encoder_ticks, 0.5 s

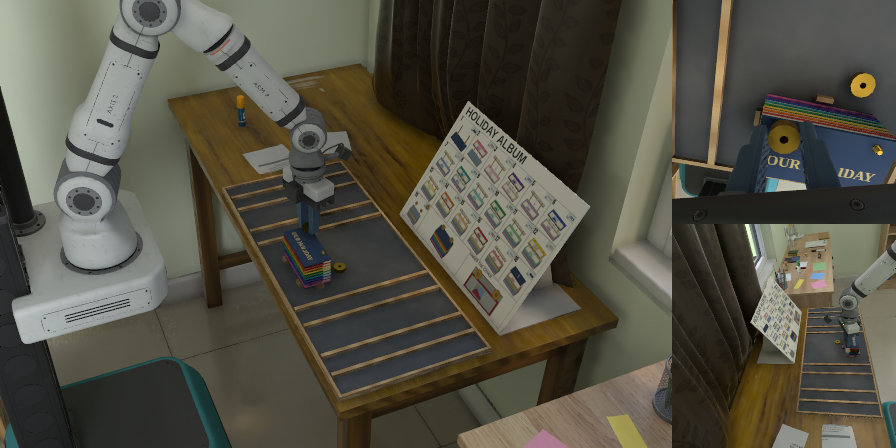R joints 18 19 122 0 38 146, 465 -132 91, 0 0 -100, 29 -96 0, 23. Torso joints 396. Camera -32 -1389 1112, 32 73 -60, 92 -40 1
2252,2268,3440,2044,2486,3705,23,396

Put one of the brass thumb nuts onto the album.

2253,2268,3445,2047,2480,3932,38,396
